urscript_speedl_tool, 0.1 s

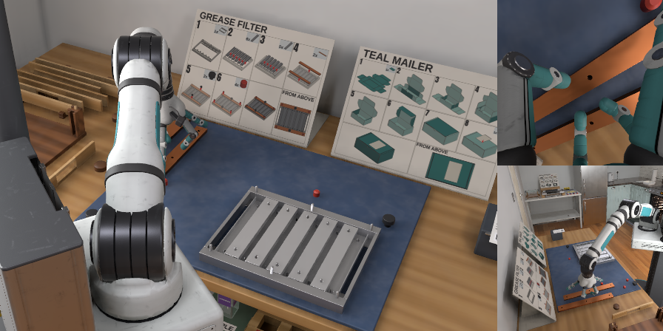R -159 994 1425, 16 99 -7, -89 17 42, 51, tips 0 -32 135, 112 -37 130, 20 28 137, -20 28 137, -111 -36 131. Base. Camera 1833, 2 59 81, 100 -4 0

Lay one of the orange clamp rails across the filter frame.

speedl(in_tool([0.051, -0.034, -0.016, 0.00, 0.00, 0.00]), a=5)
rq_move(175)
set_thumb([0.000, 0.035, -0.043])
set_index([0.000, 0.000, 0.000])
set_middle([-0.017, -0.025, -0.022])
set_ring([0.019, -0.026, -0.023])
set_little([0.000, 0.000, 0.000])
set_base([0.000, 0.000, 0.00])
